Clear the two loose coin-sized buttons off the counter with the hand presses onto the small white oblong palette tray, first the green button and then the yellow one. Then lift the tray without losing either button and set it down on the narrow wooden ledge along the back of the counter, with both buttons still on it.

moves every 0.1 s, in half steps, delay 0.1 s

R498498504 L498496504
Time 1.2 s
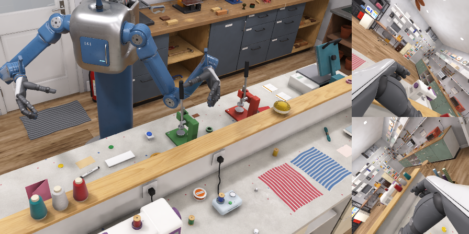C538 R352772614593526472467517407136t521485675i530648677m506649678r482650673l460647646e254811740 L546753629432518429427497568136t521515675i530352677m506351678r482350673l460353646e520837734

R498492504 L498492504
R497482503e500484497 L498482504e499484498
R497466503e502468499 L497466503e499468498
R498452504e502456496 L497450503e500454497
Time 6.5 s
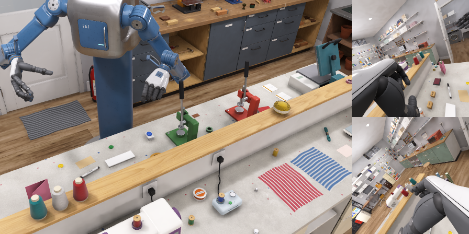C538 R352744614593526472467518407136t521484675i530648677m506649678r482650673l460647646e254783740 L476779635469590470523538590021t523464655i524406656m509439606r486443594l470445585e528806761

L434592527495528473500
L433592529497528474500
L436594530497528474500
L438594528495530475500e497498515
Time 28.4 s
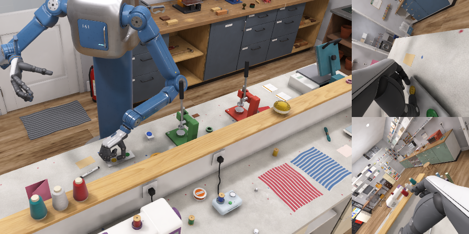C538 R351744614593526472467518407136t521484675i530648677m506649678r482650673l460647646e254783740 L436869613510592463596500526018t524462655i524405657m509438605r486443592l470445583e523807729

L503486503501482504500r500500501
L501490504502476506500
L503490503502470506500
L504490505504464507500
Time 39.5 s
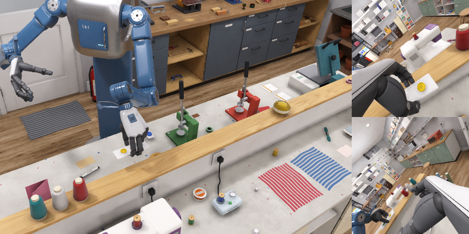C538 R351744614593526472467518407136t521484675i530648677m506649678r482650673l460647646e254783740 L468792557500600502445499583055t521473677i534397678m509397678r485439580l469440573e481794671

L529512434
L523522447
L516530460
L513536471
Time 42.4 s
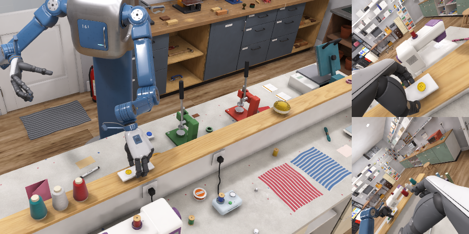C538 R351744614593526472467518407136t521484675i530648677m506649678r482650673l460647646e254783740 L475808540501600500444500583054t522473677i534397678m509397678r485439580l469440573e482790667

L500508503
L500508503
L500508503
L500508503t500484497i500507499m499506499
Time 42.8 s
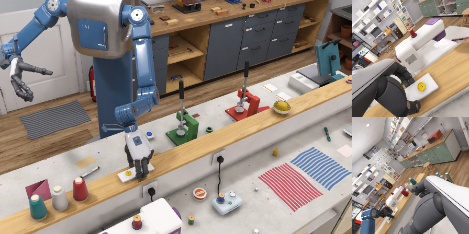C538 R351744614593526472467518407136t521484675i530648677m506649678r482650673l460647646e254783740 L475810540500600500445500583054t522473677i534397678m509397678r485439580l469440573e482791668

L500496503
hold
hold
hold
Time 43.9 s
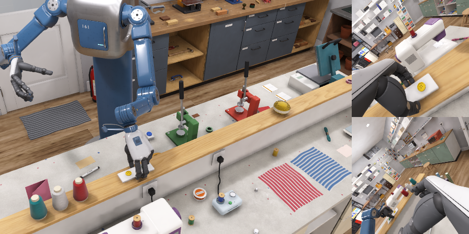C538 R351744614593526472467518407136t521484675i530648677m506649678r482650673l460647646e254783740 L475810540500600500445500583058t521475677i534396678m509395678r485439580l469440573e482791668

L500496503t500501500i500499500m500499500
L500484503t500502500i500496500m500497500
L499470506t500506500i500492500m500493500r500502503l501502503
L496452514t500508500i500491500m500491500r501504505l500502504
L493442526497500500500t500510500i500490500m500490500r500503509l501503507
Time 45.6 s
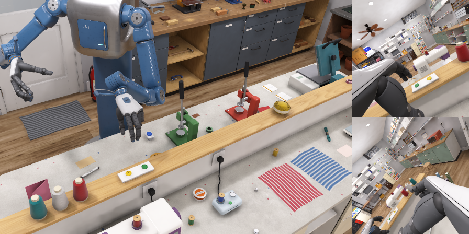C538 R351744614593526472468518407136t521485675i530648677m506649678r482650673l460647646e254783740 L462786578513591461447539575108t521498677i533369679m509369678r486443594l470445585e489810697

L494498521
hold
hold
L501498502500500500500
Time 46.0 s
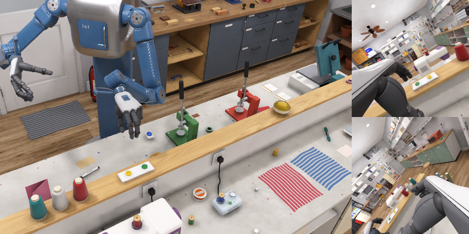C538 R351744614593526472467518407136t521484675i530648677m506649678r482650673l460647646e254783740 L461786581514591460447541574108t521498677i533369679m509369678r486443594l470445585e490812701

L501498502
hold
hold
hold
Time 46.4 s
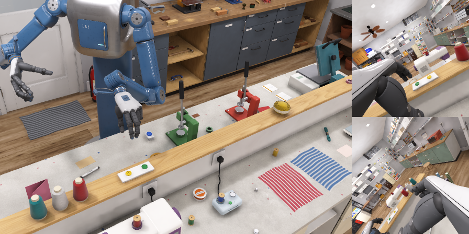C538 R351744614593526472467518407136t521484675i530648677m506649678r482650673l460647646e254783740 L461786581514591460447541574108t521498677i533369679m509369678r486443594l470445585e490812701

hold
hold
hold
hold
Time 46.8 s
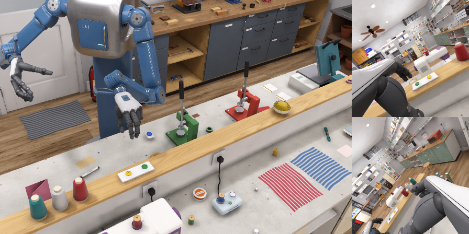C538 R351744614593526472467518407136t521484675i530648677m506649678r482650673l460647646e254783740 L461786581514591460447541574108t521498677i533369679m509369678r486443594l470445585e490812701

done
